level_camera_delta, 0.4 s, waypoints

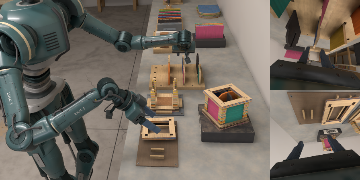R 26 628 838, 68 73 9, -13 0 99, 82. L 211 665 1466, 7 69 72, -99 -2 12, 36. Base. Camera 758, -3 51 86, 100 6 0

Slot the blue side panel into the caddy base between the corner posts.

R500500500 L502501503500498500500
